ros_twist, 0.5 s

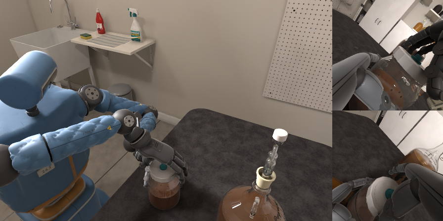R 631 110 148, 1 0 -100, 95 31 1, 96, tips 19 -26 114, 30 118 116, 6 115 120, -19 115 116. L 624 112 76, 61 -77 -18, -78 -62 0, 96, tips 17 11 122, 30 -111 119, 6 -109 123, -18 -109 121. Camera 901 -296 722, -44 69 -57, 85 52 -2

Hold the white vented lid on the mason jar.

right_twist: {linear: {x: 0.000, y: 0.000, z: 0.000}, angular: {x: 0.00, y: 0.00, z: 0.00}}
right_gripper: {position: 0.096}
right_thumb: {thumb_x: 0.000, thumb_y: 0.003, thumb_z: 0.001}
right_index: {index_x: -0.001, index_y: -0.005, index_z: 0.002}
right_middle: {middle_x: 0.000, middle_y: 0.000, middle_z: 0.000}
right_ring: {ring_x: 0.000, ring_y: 0.000, ring_z: 0.000}
left_twist: {linear: {x: 0.000, y: 0.000, z: 0.000}, angular: {x: 0.00, y: 0.00, z: 0.00}}
left_gripper: {position: 0.089}
left_thumb: {thumb_x: 0.000, thumb_y: 0.000, thumb_z: 0.000}
left_index: {index_x: 0.000, index_y: 0.000, index_z: 0.000}
left_middle: {middle_x: 0.000, middle_y: 0.000, middle_z: 0.000}
left_ring: {ring_x: 0.000, ring_y: 0.000, ring_z: 0.000}
